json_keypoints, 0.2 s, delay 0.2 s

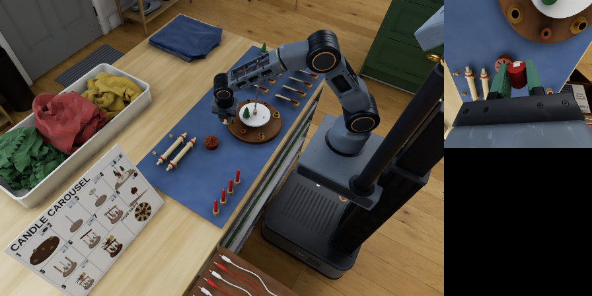R 502 198 152, 2 -15 -99, -95 -32 3, 27. Base. Camera 66 910 1083, 32 -50 -81, -84 -54 0
{"arm": {"points": [499.2, 215.8, 270.6, 524.0, 205.3, 151.3, 479.3, 190.4, 152.6]}, "base": [0.0, 0.0, 0.000]}

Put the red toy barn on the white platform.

{"arm": {"points": [440.6, 222.6, 289.7, 458.9, 211.1, 171.2, 442.7, 199.5, 171.5]}, "base": [0.1, 0.0, 0.000]}
